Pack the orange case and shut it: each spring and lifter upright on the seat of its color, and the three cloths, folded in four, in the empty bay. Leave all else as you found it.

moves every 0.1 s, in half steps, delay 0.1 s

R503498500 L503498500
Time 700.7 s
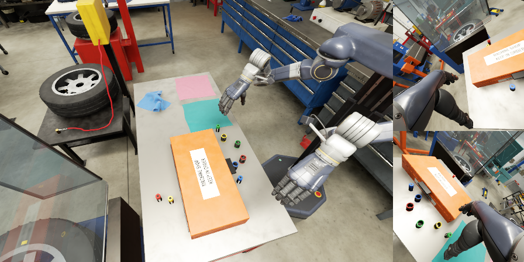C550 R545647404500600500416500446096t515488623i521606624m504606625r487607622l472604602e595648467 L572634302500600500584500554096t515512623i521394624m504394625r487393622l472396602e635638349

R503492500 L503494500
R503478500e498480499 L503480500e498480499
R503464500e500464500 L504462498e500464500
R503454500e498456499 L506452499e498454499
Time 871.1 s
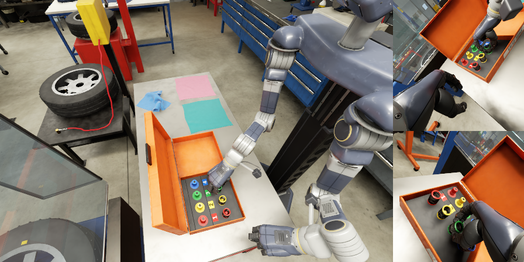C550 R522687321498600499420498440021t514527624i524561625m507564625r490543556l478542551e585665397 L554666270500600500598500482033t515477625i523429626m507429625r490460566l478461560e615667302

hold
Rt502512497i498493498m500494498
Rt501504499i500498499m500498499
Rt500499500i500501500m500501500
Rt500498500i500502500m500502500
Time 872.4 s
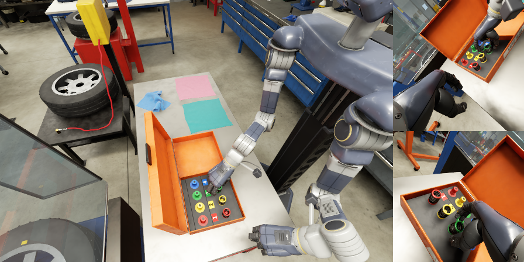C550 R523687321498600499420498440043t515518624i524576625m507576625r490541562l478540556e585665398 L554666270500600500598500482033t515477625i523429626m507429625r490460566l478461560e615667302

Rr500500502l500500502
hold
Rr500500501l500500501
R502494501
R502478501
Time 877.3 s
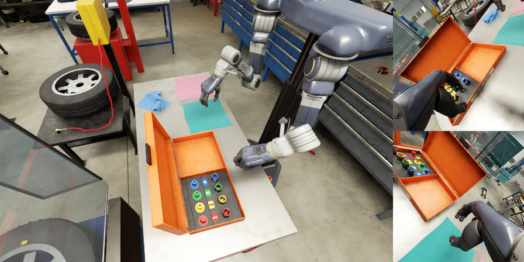C550 R518651425500600500417500444043t515518624i523576625m507576625r490540566l479539560e582655469 L548652334500600500598499481033t515477625i523429626m507429625r490460566l478461560e610654362

B491448499
B492455499
B493463500
B495472500
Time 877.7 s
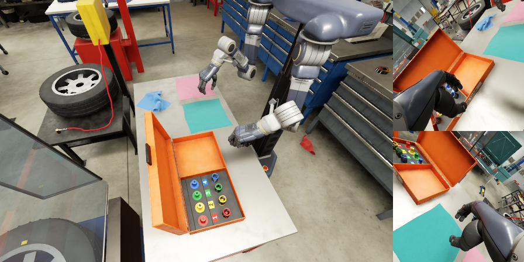C550 R516651447500600500417500444043t515518624i523576625m507576625r490540566l479539560e580655493 L546652357500600500598499481033t515477625i523429626m507429625r490460566l478461560e608654386

B497481500
hold
hold
hold
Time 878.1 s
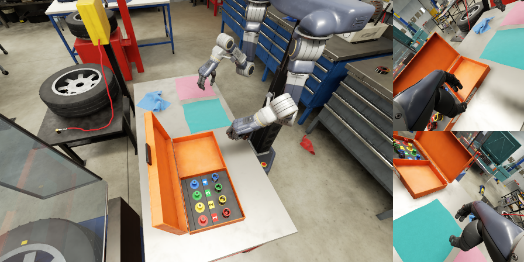C550 R515651454500600500417500444043t515518624i523576625m507576625r490540566l479539560e579655502 L545652364500600499598499481033t515477625i523429626m507429625r490460566l478461560e607654395

hold
hold
hold
hold
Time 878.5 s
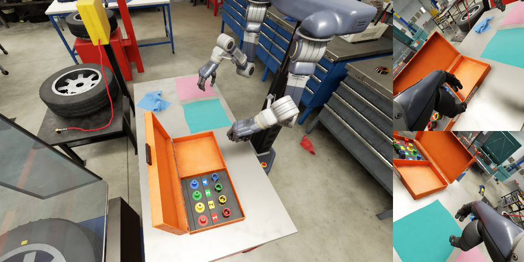C550 R515651453500600500417500444043t515518624i523576625m507576625r490540566l479539560e579655501 L546653363500600500598500481033t515477625i523429626m507429625r490460566l478461560e608654395

hold
hold
hold
R507510511 L500508523t500501500
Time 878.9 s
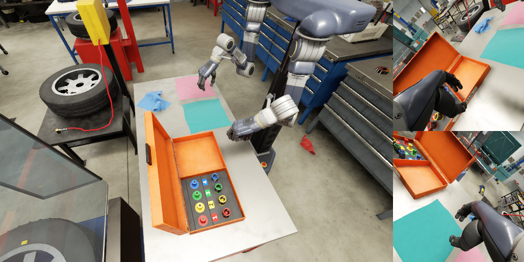C550 R515651453500600500417500444043t515518624i523576625m507576625r490540566l479539560e579655502 L546653363500600500598500481033t515477625i523429626m507429625r490460566l478461560e608654395

R513524523 L499518547500498500500i500499500m500499500
R519536535 L499528570500496500500
R522544540500502500500 L497536584500494500500t500502500i500498500
R524548541 L495540590499494502500m500499500
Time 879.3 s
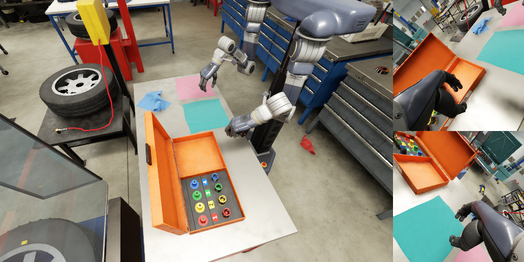C550 R518657458500600500417500444043t515518624i523576625m507576625r490540566l479539560e582657510 L545658374500600500599500483034t515478625i524429626m507428625r490460566l478461560e609656404

R523548538t500501500i500499500m500499500 L495540590499494502500i500498500m500499500
R523550538498502499500 L497542589500494500500
R523550538 L497542589500496500500t500501500m500498500
R523548538 L498540587500496500500i500499500
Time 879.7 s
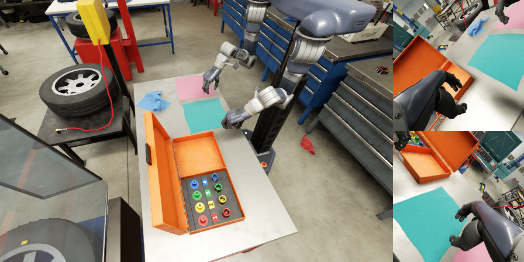C550 R523669466500600500416500446042t515518624i523575625m507575625r490540566l479539560e588656530 L544667393500600500599500488037t515479625i524426626m507427625r490460566l478461560e614656430

R523546536m500501500 L497538582500496500500t500501500
R516528522 L499524550500496500500
Le524494501
L500500500e524506473
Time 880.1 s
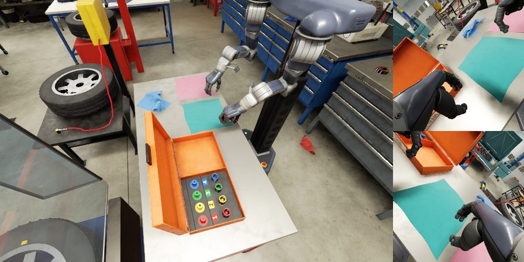C550 R527676473500600500416500446042t515519624i523575625m507576625r490540566l479539560e593651545 L543673407500600500600500491039t515480625i524426626m507425625r490460566l478461560e622649448

R501500496 Le522508469
Le518508471
L503498500e517506472
R502500504 L503500505t500501500i500499500e518502476
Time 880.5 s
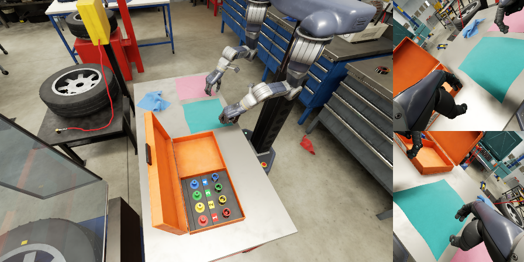C550 R527676472501600500416500446042t515519624i523575625m507576625r490540566l479539560e593651545 L543674407500600500600500491039t515480625i524426626m507425625r490460566l478461560e627650442

R509520512499502502500 L500516533500498500500e534490501
R517544521 L498536564500496500500t500502500m500499500e551474522
R519558525 L501554577500496500500e563470516
R517560521 L506564571e558470510
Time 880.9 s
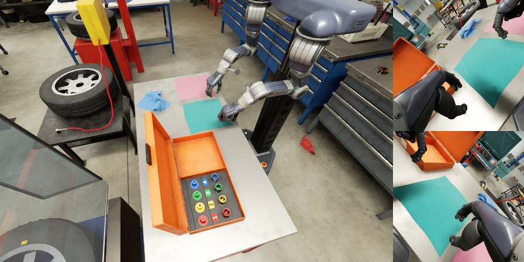C550 R529683475500600499416500446042t515519624i523575625m507576625r490540566l479539560e595649551 L543679416501600500600499493041t515481625i524425626m507425625r490460566l478461560e634648442

R515556514 L509568550499498502500e541476512
R511548509e501488521 L509564530e527482514
R508536506 L508550519e515488510
R506524502 L506536512e508492506
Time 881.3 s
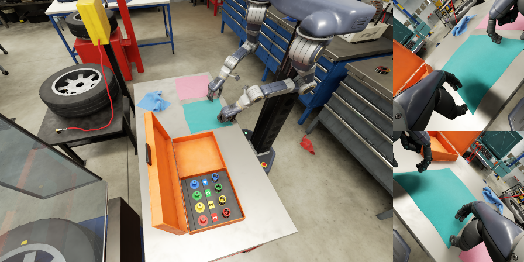C550 R531694478500600499416500446042t515519624i523575625m507576625r490540566l479539560e597645558 L544693426500600500600500494042t515482625i524425626m507424625r490460566l478461560e643643444

R504514501 L503520505
hold
hold
hold
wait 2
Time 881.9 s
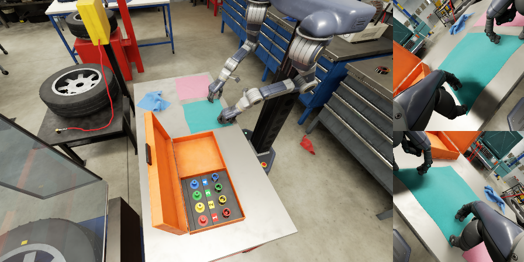C550 R532697478500600499416500446042t515519624i523575625m507576625r490540566l479539560e597644558 L545697427500600500600500494042t515482625i524425626m507424625r490460566l478461560e645642445

R500500497
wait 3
L500502500
R501502498
R501504498 L501502498
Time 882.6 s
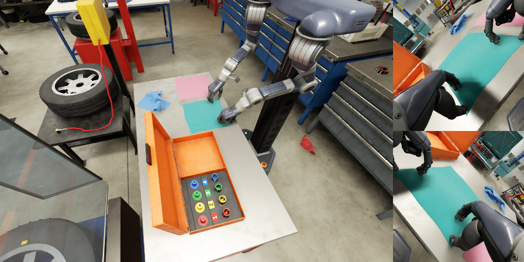C550 R532697478500600499416500446042t515519624i523575625m507576625r490540566l479539560e597644558 L545697427500600500600500494042t515482625i524425626m507424625r490460566l478461560e644642445

R501506498 L501502498
R502506501 L501504498
R502504501
R500504500
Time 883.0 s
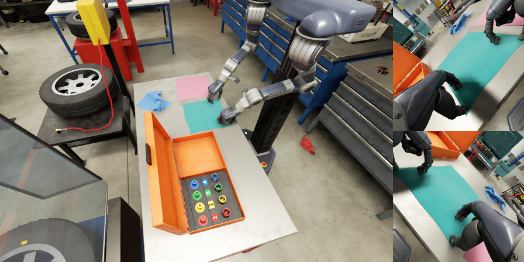C550 R532698478500600499416500446042t515519624i523575625m507576625r490540566l479539560e597644558 L545698427500600500600500494042t515482625i524425626m507424625r490460566l478461560e644642445

R500506500t500499500 L500502500
hold
L500502500
Rt500500501i501501500 L501502498
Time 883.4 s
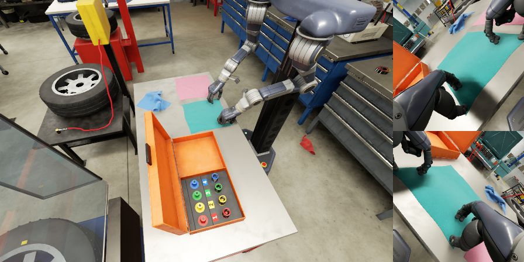C550 R531698478500600499416499446042t515518624i523575625m507576625r490540566l479539560e597644558 L545698427500600500600500494042t515482625i524425626m507424625r490460566l478461560e644642444

Rm499500501 L501502498
Rt500503500i500498500m500499500 L500502500t501496500i500502500m500502500
Rt501514498i499492499m500493499r500500498l500500498 L500504500t501489498i500505499m499505499r500499498l500499498
R502506501t502524494i499487497m500488496r500500497l501500497 Lt502482497i499509499m499508498r500500497l501500497
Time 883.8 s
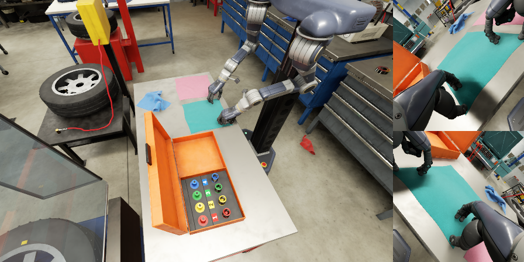C550 R531698478500600499416500446041t515519624i524574625m506575625r490540566l479539560e597645558 L545698427500600500600500494040t515481625i524426626m507425625r490460566l478461560e644642444

Ri499489498m499489497 Lt501484497i499508499m500508498l501499497
Rt501512497i499492499m499492499r500500497l501501497 Lt501486496i499509498m500508498r500500497l501499497
Rt500500501i500497500m500498501r500500497 Lt500495499i500506499m500505500r500500497
R502504501503500500500t499494503i500499501l501500498 Lt500501501i500503500m500502501l500500498
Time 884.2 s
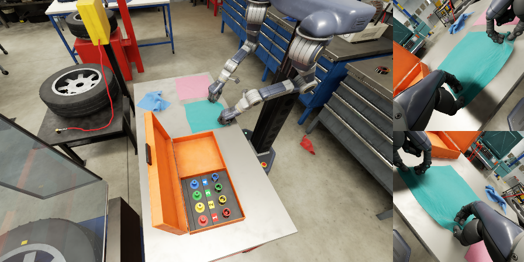C550 R531699478500600499416499446006t517541620i523562623m506563623r490540563l479540556e597644558 L544699427500600500600500494012t516462621i523435624m506435623r490460562l479460556e644642444

R502506501t499493503m500501501r500500497l500500498 L503502500t499506502i500500501m500499501r500500497l500500498
Rt499494502m500501501l500500498 Lt499505502m500499501l500500498
Rr500501498 L501504498t499504502i500500501r500499498l500499498
Rt500496501 Lt500503501l500500499
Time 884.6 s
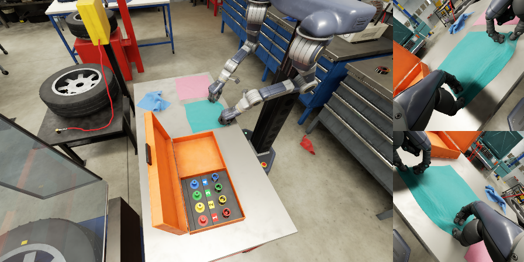C550 R531699478500600499416499446012t515535622i523561624m506563624r491540559l479540553e597645558 L544699427499600500600501494016t515467623i523437625m506435624r490459559l479459553e644642444

Rt500494501i501504501m500502501r500500502l500500502 Lt500504501i501497501m500498501r500500502l500500502
Rt500491502i501506501m500505501r500500504 Lt500507501i501495501m500496501r500501504l500500503
Rt499491502i501508501m500506501l500499505 Lt500508501i501494501m500496501l500501503
Rt499491502i501508501r500500502 Lt499507501i500494501m500496501
Rt499491501i500506501m501504501r500500502l500499504 Lt499506501m500497501r500500502l500500502
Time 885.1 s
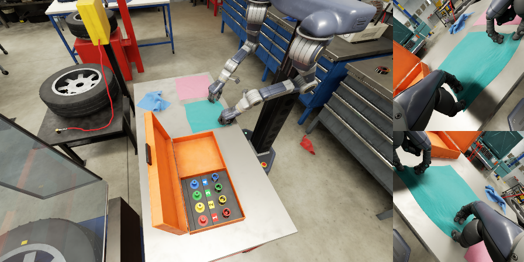C550 R532699478500600500416500446022t515530623i524566625m506567624r491540563l479539557e597645558 L545698427499600500600501494024t515472624i524434625m506433625r490460562l478460556e644642444

Rt500491501i500505501r499500502 Lt499505501i500495500m500497501r500500502l500500502
R502506501t500492501 Lr500500502
Rt500501500i500501500m500500501r500500502 L502504501t500498500i500501500m500501500r500499502l501501502
Rt501514498i499494499m499495499r500500499l501501498 Lt501491498i500506499m500504499r500499500l501500500
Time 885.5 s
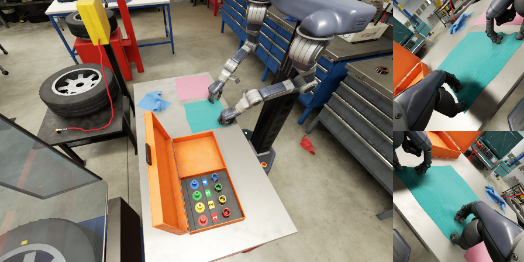C550 R532698478500600500416500446031t515524624i524570625m507570625r490540565l478539560e597645558 L545698427500600500600500494030t515475624i524429625m506431625r490460565l478460558e644642444

Rt502525493i499489497m499490496r500500497 Lt501483496i499511498m500508498r500499498l501500498
Rt503527491i499487497m499488496l501501497 L501504498t502480494i499511497m500509497r500500497
R500504500t502520492i499490497m500490496r500500497l501500497 Lt502480492i499511497m500510496r500500497l501500498
Rt501509497m500494499r500500497 L501504498t501488496m500506498r500500497l500500498
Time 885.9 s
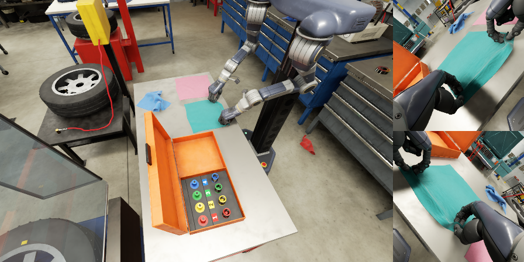C550 R532699478500600500416500446000t517546618i523560623m506560622r490540562l479540557e597645558 L545699427500600500600500494003t516458620i523440623m506440623r490460563l479460557e644642444

R502504501t500505499i499495500m500496500l500500498 Lt500497500i500504500m500502500r500500497l500500498
Rt500501500i500497500m500497500r500501497l500500498 Lt500502502i500501501m500498502l500500498
Rt499498502i500498501m500498500l500500498 Lt499504503r500500497l500499498
Rt499497502m500499500r500501497l500501498 L500506500t499505502l500499498
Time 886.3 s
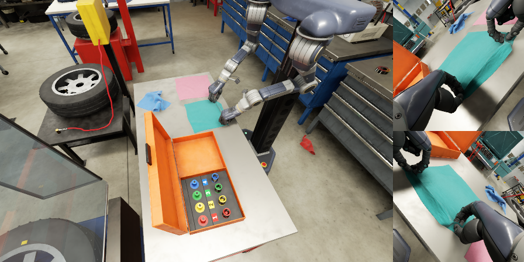C550 R532699478500600500416500446000t517545620i523560624m506559623r490541559l479540554e597645558 L545699427499600500600500494000t516457621i523441624m506442623r491460560l479460554e644642444

R500508500t499497502i500499500r500500499l500500499 Ll500500499
R502508501t499494502i501501501m500502501r500500502l501500502 Lt500505501i500498501m500498501r500500502l500500502
Rt499490503i501503502m500502502r500499506l500499504 L503504500t499508503i501497502m500498502r500500506l500501505
Rt499489503i501503502l500499504 Lt499509503i501496502l500501504
Rt499494502i501504501m500503501r500500506l500500505 L503506500t500503501m500499501r499500506l500501505
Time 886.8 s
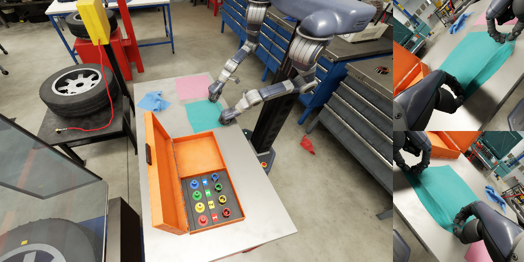C550 R531699478499600499416499446004t516539622i523558624m506559624r490541560l479539555e597645558 L544699427499600500600501494005t515462623i523442624m506440624r491460560l478460555e644642444

R502508501t501507498i500499499m500498499r500500502l501500502 Lt501489497i499504499m500505498r499500501l501500501
Rt502518494i499493498m500493497r500501499l501501499 Lt502480492i498509497m500510496r500500498l501499498
R500506500t503524490i498489496m500489495r500500497 L503506500t502480492i498510496
Rl501500497 L503504500t502481491i499510496m499509496r500500497
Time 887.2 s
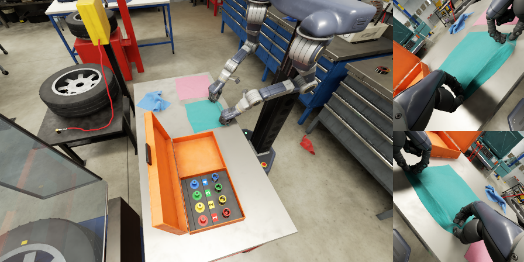C550 R532699478500600500416500446000t516542622i523558624m506558623r490540564l479539558e597645558 L544699427499600500600501494000t516457622i523443624m506444623r490460564l479460558e644642444

Rt502519491i498490497m499491496r500500497l500500498 Lt503481491i499510496r500500497l500500498
Rl500500498 Ll500500498
Rt502519491r500500497l500500498 Lt502481491i498511496r500500497l500500498
R500506503t502520491i499490496m500491496r500500497l500501498 L501506498m500507496r500499497l500499498
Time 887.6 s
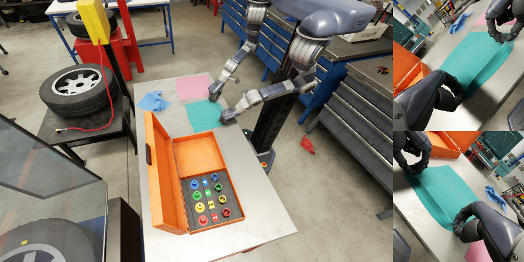C550 R532699478500600500416500446000t516543622i523557624m506557623r490541561l479540555e597645558 L545699427499600500600501494000t516456622i524443624m505446623r490460560l479460555e644642444

Ri499489496m500491496l500501498 Lt502480491m500508496l500499498
Rt502521490r499501498l500501498 Lr500499498l500499498
Rt502521490m499490496r499501498l500501498 Lr500499498l500499498
Li497512496
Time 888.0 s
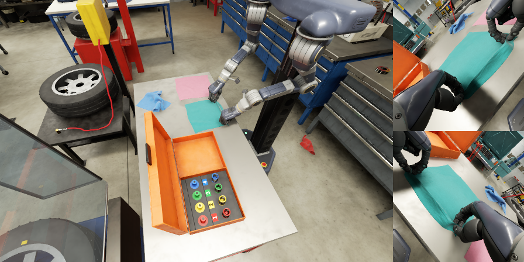C550 R531699478500600499416499446000t516543622i524557624m506556623r490541558l479541552e597645558 L545699427499600500600501494000t517456622i524443624m506446623r490459557l478459552e644642444

Rr500501499 Lr499499499
Rr500502499 Lr499498499
Rm501491496 Lt502479490
R500502500 L500502497500500497500
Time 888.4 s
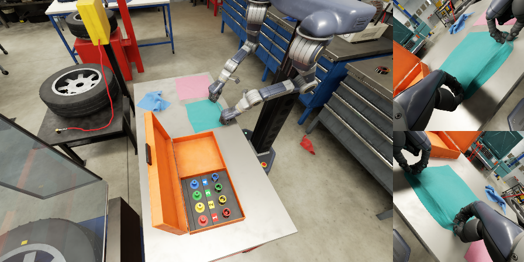C550 R531699478500600499416499446000t517543622i524557624m505554623r490542556l478541551e597645558 L544699427499600500600501494000t516456622i524444624m506446623r490457556l478458551e644642444

R494492498502500497500 L495492496501500496500
R485478496502500494500t501521490i497488496 L485476496502500494500m499509496
R478462493502500494500 L478462496502502494500i498512495
R473456492503500492500t501522490 L474456495502502491500
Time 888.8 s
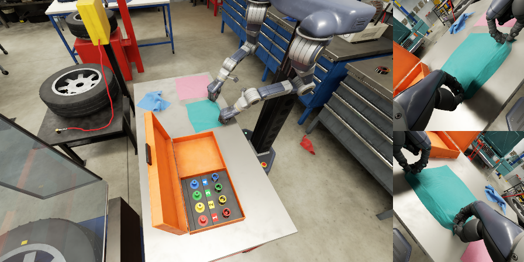C550 R529696478503600501416503447000t517543622i524557625m506554623r490543556l478541551e596646556 L542695427503600501600497494000t516456622i523444625m505446623r490457556l478458551e642644443

R470458489504500488500 L469458491503500487500
R464462487504500485500i498487495 L465462490505500484500i497512495
R459466488505500484500m499490495 L460468489505500484500
R456474488506500482500t501522489 L456474488505500484500
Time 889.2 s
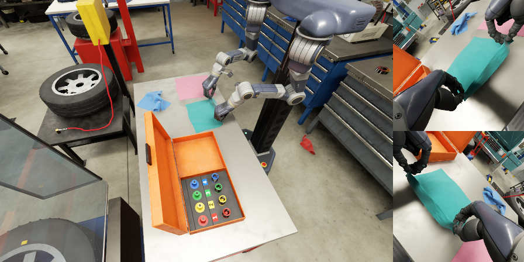C550 R522687476512599503416512447000t517544623i524557625m507555624r490543556l478541551e592653543 L536687425513599503599488493000t516456622i524444625m505447623r490457556l478458551e630652434

R453482486505500481500 L451482487505500481500
R450490486506500479500 L450490486506500479500
R450498486506500479500 L450498486506500479500
R451506487505500481500 L450506486506500479500
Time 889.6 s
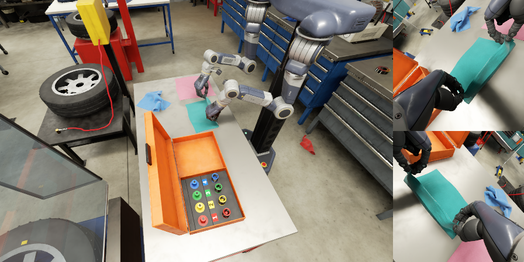C550 R512683473527596507419527447000t518544623i524557625m506555624r490543556l478541551e585657516 L525683422527596507596473492000t516456622i523444625m505447623r490457556l478458551e610657414

R453514489505500481500e447478408 L451514487505500481500
R455522490506500482500 L455522490504500482500
R457528490505500484500 L459528491505500484500
R463530492504502488500 L463530492505500487500
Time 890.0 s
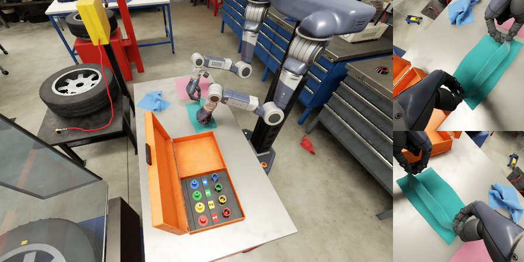C550 R502687470541590511424541449000t518544623i524557625m506554624r490543556l478541551e573653495 L515687420542590510591459491000t516455622i523443625m505447623r490457556l478458551e592653400

R472530493502500491500 L472530493503500490500e463482479
R480526497502500494500 L481526495502498494500
R487520497501500496500 L487520497501498496500
R493512499 L493512499
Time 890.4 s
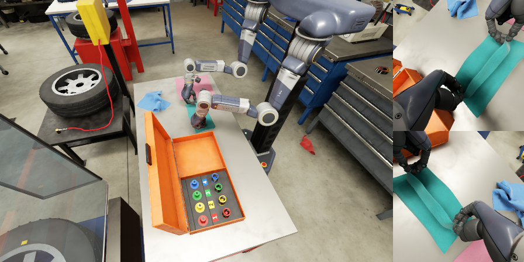C550 R496693469548587513428547450000t518544623i524557625m506554624r490543556l478541551e564649490 L509693418549586512587452491000t516455622i523443625m505447623r490457556l478458551e583650396

R497504500500500500500
R502500501
L503500500
hold
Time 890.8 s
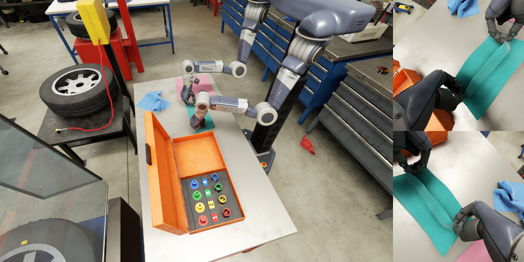C550 R495695469549586513428548450000t518544623i524557625m506554624r490543556l478541551e563648489 L508694418549586512587452491000t516455622i523443625m505447623r490457556l478458551e582649396

hold
hold
R503500502
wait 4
R500498500t501520491i497488495m499491496r500500501 L500498500t502483492i498511496m501507496
Rt499509496i498493497m499496498r500498503l500500502 L499496502t501485494i498510497m501506498
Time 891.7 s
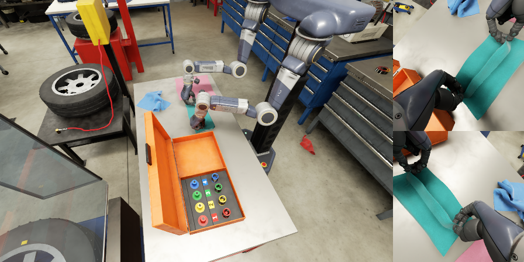C550 R495695469549586513428548450000t518544623i524557625m506554624r490543556l478541551e563648489 L508695418549586512587452491000t516455622i523443625m505447623r490457556l478458551e582649396

R497496500t498496501i499499500m500502501r500497506l501497505 L497496500t501491497i499507498m501503499r500501502l500501501
R496496499t498490501i500503500m500506501r500498508l500498505 L497496500t499503500i500500499m500497500r501503504l501501503
R496496499t498488502i500504500m501507501l500499503 L497494500502502501500t499511502i500496500m500493501r500503510l501502507
R496494499i500505500r500500504l500500502 L496494499t498511502i500497500l501502505
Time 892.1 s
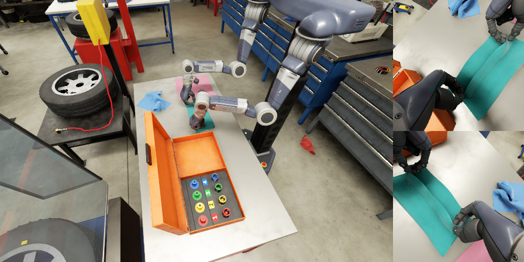C550 R494694468549586513428548450004t516538623i523558625m506558625r490540563l478539556e562648489 L508694418549586512587452490000t517457622i524443625m506445624r490459558l478459553e581649396

R494494498t499494501i500505501m500505501r500500502l501500502 L496494499t499513502i500493501m500492502l500501502
R494494498t500496500i500504500m500504500 L494494501499500502500t499507501i500496501m500495501l500500502
R492494497500500503500t500496500i500504500m500504500l500500502 L493494499t500506500i500494500m500494500l500500502
R491492498499500504500l500500502 L488492499499500504500t500502500i500497500m500497500
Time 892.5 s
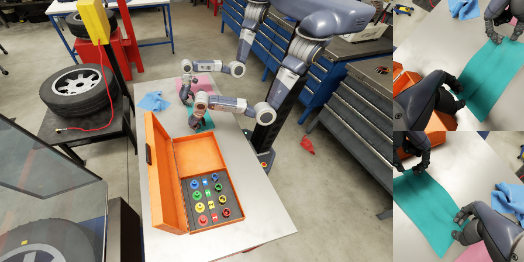C550 R493693468548587513428548450019t515530624i524564625m506564625r490540566l479539558e561647488 L506693417548587512587453490018t515470625i524437626m506437625r490460566l478460557e580648395

R488490499t500495500i500505500m500504500 L487490497t500505500i500495500m500495500
R487490497499500504500 L487490497499500504500t500503500i500497500m500497500l501500501
R484486495498500506500t500495500i500505500m500505500 L485486496498500506500t500505500i500495500m500495500
R481480495497500508500 L481480495497498508500t500503500i500497500m500497500
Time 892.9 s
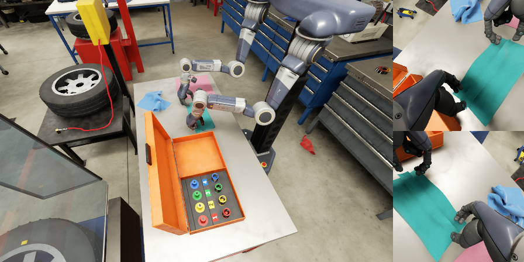C550 R490691467546588512427545449028t515525624i524569625m506568625r490540566l478539560e559646487 L503691417546588512589455490027t515474625i524432625m506432625r490460566l479461559e578647395

R478470496497500510500t500496500i500503500m500504500 L477470494497498510500t500504500i500496500m500496500
R475462496497500513500i500503500m500503500 L475462493497500513500t500503500
R477462494497500513500t500497500m500503500 L477462494497502513500t500504500i500497500m500497500
R481468495497500510500i500502500 L481468495497500510500
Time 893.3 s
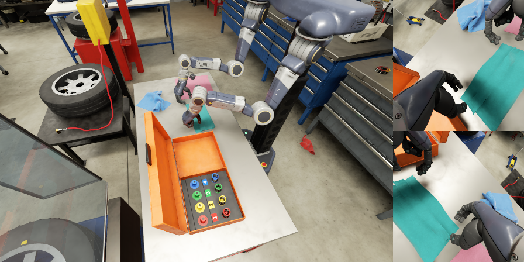C550 R484685466538592510423538448036t515521624i524573625m506573625r490540566l478539560e557645486 L497685415538592510592462491035t515478624i524428625m506428625r490460566l479461559e576646394

R485476496498500509500 L487476497497500508500i500498500m500498500
R490482497498500506500i500501500 L491482498498500506500
hold
hold
